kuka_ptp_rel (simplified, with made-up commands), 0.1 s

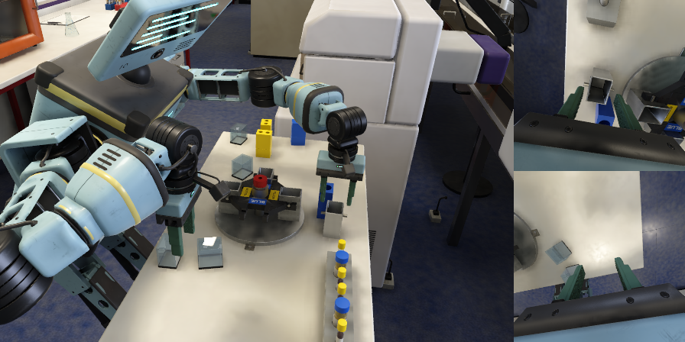R joints 130 76 -76 135 112 -106 63, 329 -319 196, 0 1 -100, -1 -100 -1, 55. L joints 124 -1 -95 49 98 -90 -43, 617 3 110, 0 0 -100, -100 5 0, 55. Torso joints 398. Base. Camera 575 -911 727, -15 84 -52, 98 18 1

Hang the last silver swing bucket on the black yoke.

R: PTP_REL {A1 0.01, A2 -0.01, A3 0.01, A4 0.07, A5 0.03, A6 0.01, A7 0.08}
L: PTP_REL {A1 -0.01, A2 0.41, A3 -1.67, A4 0.96, A5 0.88, A6 1.62, A7 0.63}
